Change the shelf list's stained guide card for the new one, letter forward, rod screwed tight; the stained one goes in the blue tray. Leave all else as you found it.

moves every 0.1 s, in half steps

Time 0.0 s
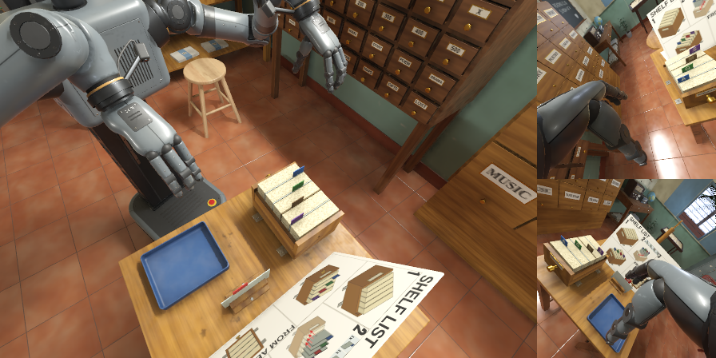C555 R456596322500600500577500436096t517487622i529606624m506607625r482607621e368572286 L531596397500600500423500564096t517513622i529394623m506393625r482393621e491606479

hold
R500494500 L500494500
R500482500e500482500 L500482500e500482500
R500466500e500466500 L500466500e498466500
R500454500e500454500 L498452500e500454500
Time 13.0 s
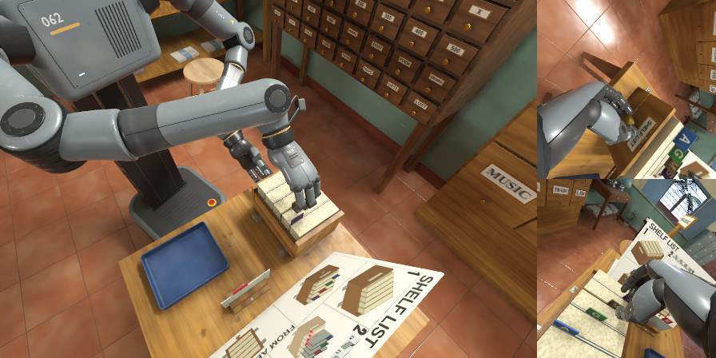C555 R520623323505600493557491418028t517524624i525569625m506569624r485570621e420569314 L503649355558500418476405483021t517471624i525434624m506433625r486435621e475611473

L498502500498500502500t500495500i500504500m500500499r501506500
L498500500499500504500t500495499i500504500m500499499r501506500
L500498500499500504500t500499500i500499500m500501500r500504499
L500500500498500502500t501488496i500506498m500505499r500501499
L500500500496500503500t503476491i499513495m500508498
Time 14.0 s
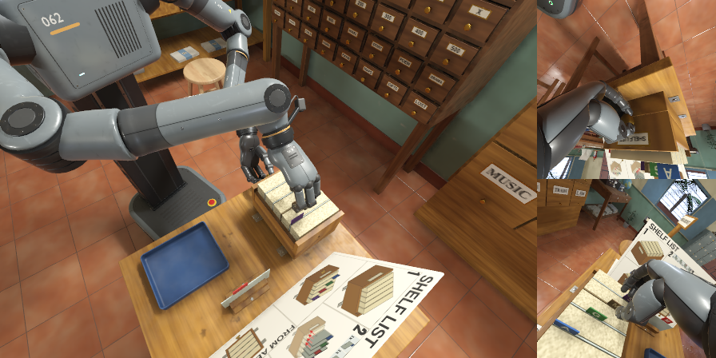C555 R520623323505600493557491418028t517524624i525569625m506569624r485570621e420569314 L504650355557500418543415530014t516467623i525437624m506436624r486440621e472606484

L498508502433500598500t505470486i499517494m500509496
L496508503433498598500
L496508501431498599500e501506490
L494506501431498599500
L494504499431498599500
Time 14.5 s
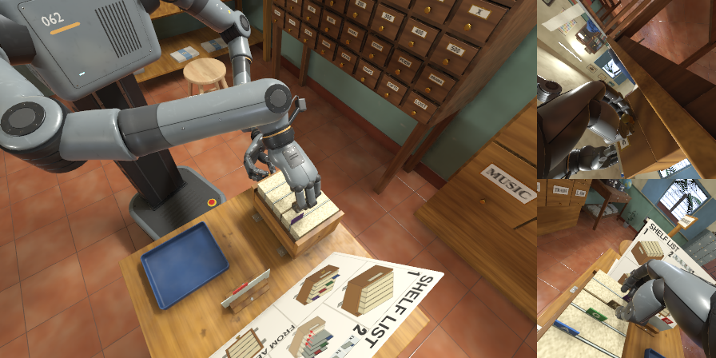C555 R520623323505600493557491418028t517524624i525569625m506569624r485570621e420569314 L504651355557500418581510557013t515466623i525437624m506435624r486440621e471607484

L494504499431500599500
L492502499431500599500
L492500497431498597500
L492498497431498597500t507470487m500510496e458552443
L492496497431498599500e454546448
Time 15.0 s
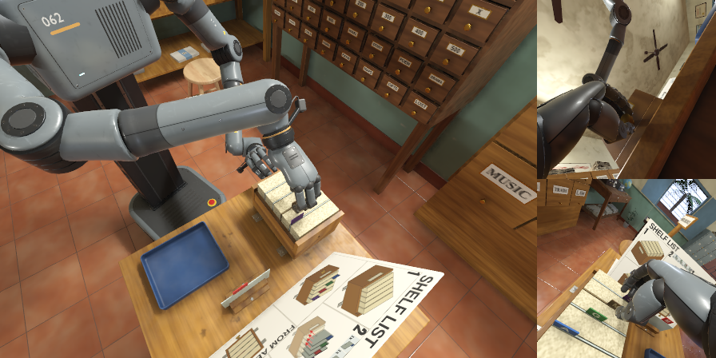C555 R520623323505600493557492418028t517524624i525569625m506569624r485570621e420569314 L503652354557500418528594520014t515466623i525437624m506435624r486440621e464620470

L492494497429498599500e447540455
L492494497429498599500e442534464
L493492497431498599500e442528476
L496490499431498599500e439522486
L496490501431498599500e441516496
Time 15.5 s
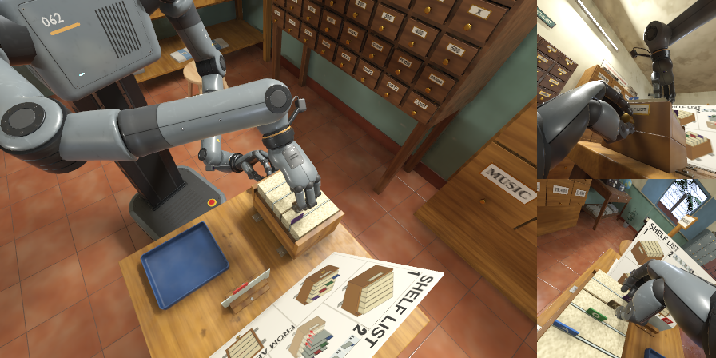C555 R520623323505600493557492418028t517524624i525569625m506569624r485570621e420569314 L502651353557500418442571460014t515466623i525437624m506435624r486440621e450628461

L498492500429498599500e442512504
L500492502431498599500e443510510
L503494504431498599500t508470487e445506514
L503498504431498597500
L502498502448498574500
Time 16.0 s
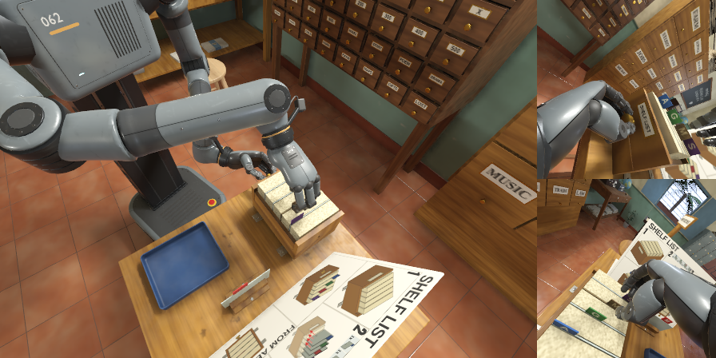C555 R520623323505600493557491418028t517524624i525569625m506569624r485570621e420569314 L502649353557500418422470446014t517466623i525437624m506435624r486440621e435630464

L500498502475500538500
L500498502
L500498502500500500500
hold
L500500502t503484495i499509497m500505498
L500500502503500495500t500501500i500501500m500501500
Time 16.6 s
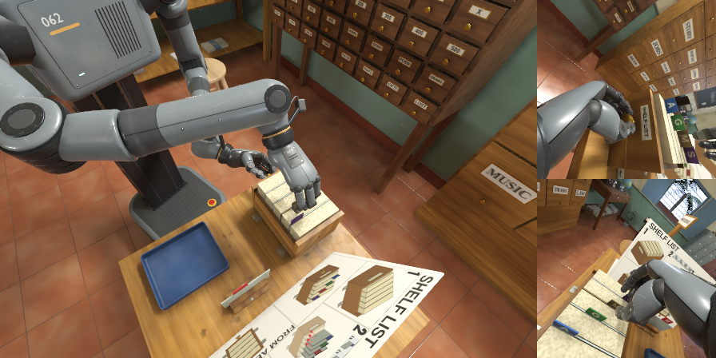C555 R520623323505600493557492418028t517524624i525569625m506569624r485570621e420569314 L502649354557500418425459448014t517466623i525437624m506435624r486440621e433630465

L500502500505500493500i500499500m500499500r500499500
L500502500505500493500t500501500i500498500m500498500r500498500
L498502500518500473500t500501500i500498500m500497500r500497500e516500498
L498502500546502437500t500502500i500497500m500497500r500496500
L500502498562502412500t500508500i501494500m500495500r499492500
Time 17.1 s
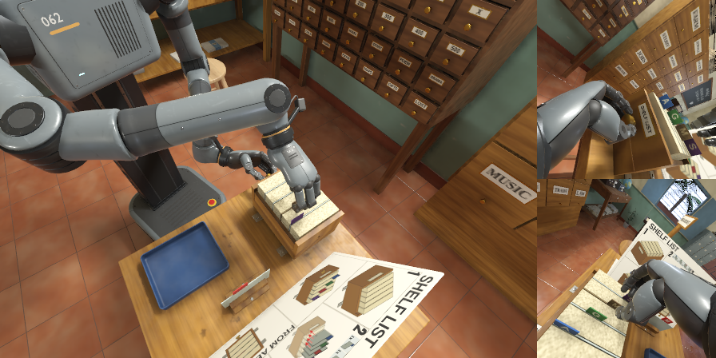C555 R520623323505600493557491418028t517524624i525569625m506569624r485570621e420569315 L502650354557501418419489443021t516470624i525434625m506432624r486437621e436630464

L498500498567502404500t500508500i500496500m500497500e550496485
L498500498569502401500t500505500m500499500
L500502500569502399500
L500504500569502399500r500499500e561484500
L500504500567502404500
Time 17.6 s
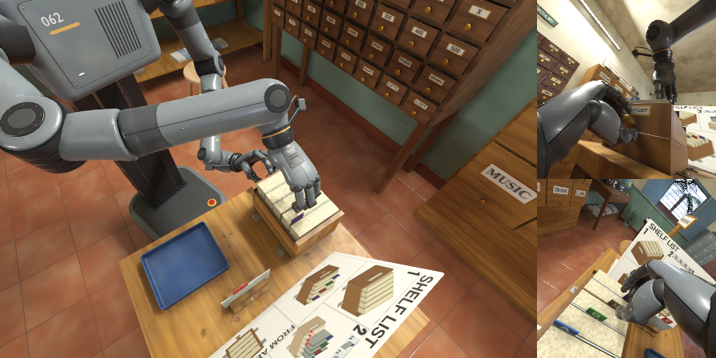C555 R520623323505600493557491418028t517524624i525569625m506569624r485570621e420569315 L502651354557500418456585470031t516477624i526430625m506430624r485430621e450628462

L502504502569502403500
L502504502569502401500e559468534
L502502502569502401500
L505502503569502401500
L505500503569502401500
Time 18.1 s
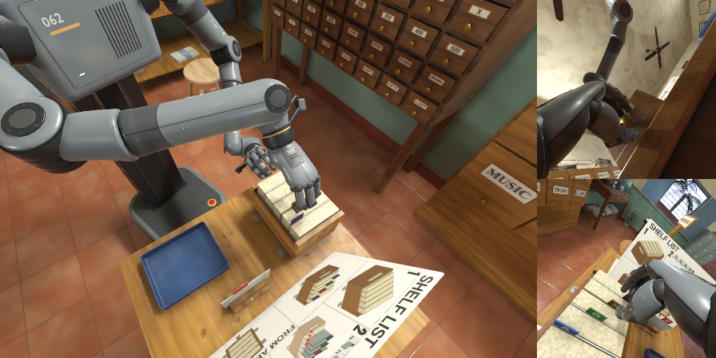C555 R520623323505600493557491418028t517524624i525569625m506569624r485570621e420569314 L503651354558500418543585531031t516477624i526430625m506430624r485430621e464619471

L503498504569502403500e542442557
L502498502569502403500
L502498502571502401500
L500498502571502401500
L500496502569502403500
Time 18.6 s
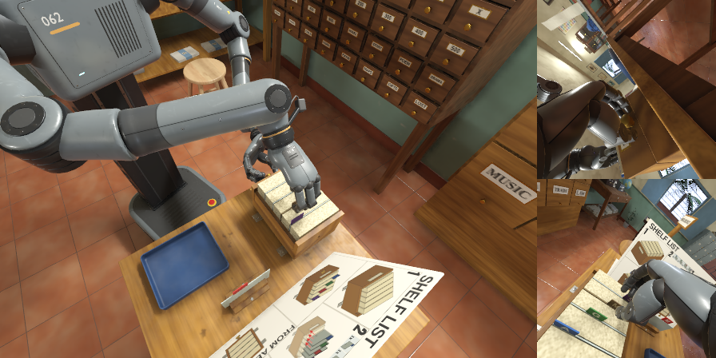C555 R520623323505600493557491418028t517524624i525569625m506569624r485570621e420569315 L503651355558500418581488557031t516477624i526430625m506430624r485430621e470607485

L500494500569502403500
L500496500569502403500
L502496500567502404500
L502496498567500404500e517512465
L500498498567498404500
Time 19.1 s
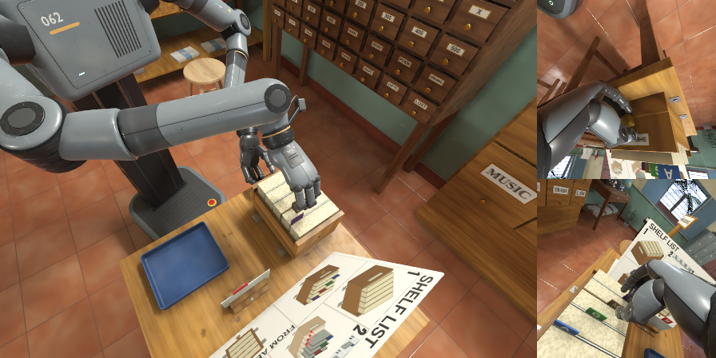C555 R520623323505600493557491418028t517524624i525569625m506569624r485570621e420569315 L504650355557499418527406519031t516477624i526430625m506430624r485430621e472607483

L496498499569500403500
L496498499554500426500e511524446
L497500496525498464500
hold
L500500500
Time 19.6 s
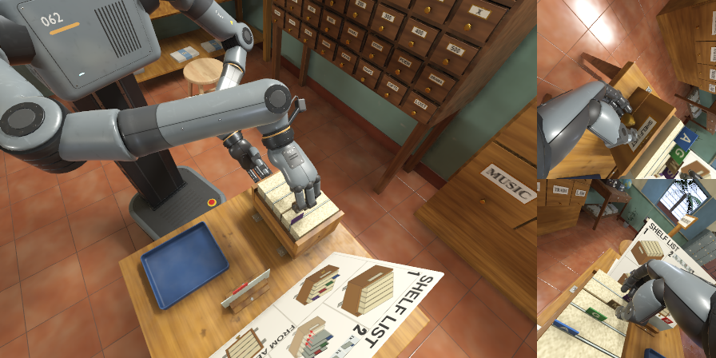C555 R520623323505600493557492418028t517524624i525569625m506569624r485570621e420569315 L503649355557500418474405482031t516477624i526430625m506430624r485430621e474611473

hold
Lt500495500i500504500m500504500r500504500
hold
L500500500498500502500t500495500i500504500m500504500r500504500
L500500502499500504500t500496500i500505500m500504500r500504500
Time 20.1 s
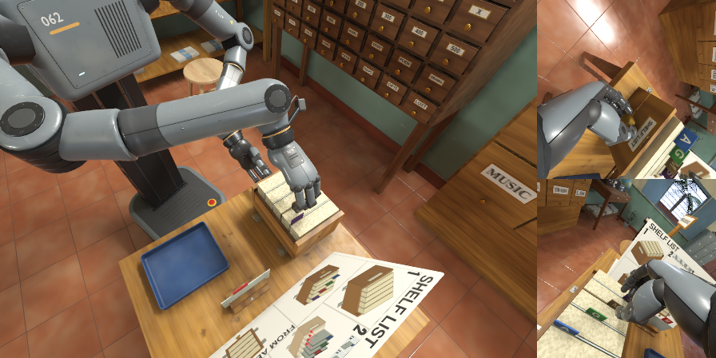C555 R520623323505600493557491418028t517524624i525569625m506569624r485570621e420569315 L503649355557500418476404483022t516472624i525434625m506434624r486434621e474611473

L500500502499500504500t500496500m500504500r500504500
L500500500496500503500t500496500i500502500m500499500r500504500
L498498500496500503500t500496500i500499500m500499500r500504500
L498498500t501494498i500505499m500503499r500504500
L500500500483500525500t502484494i499512496m500508497
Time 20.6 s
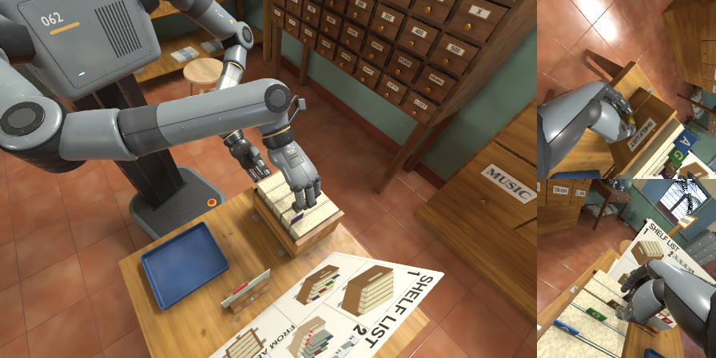C555 R520623323505600493557491418028t517524624i525569625m506569624r485570621e420569315 L503649355557500418480403486016t517468623i525435625m506435625r486440621e474611474

L505504503456500563500t503475490i499518494m500511496
L503504506438500590500t504473489i499518494
L501506506433500598500t505470487i499518493m500510496
L501506504433500598500
L498506502433498598500
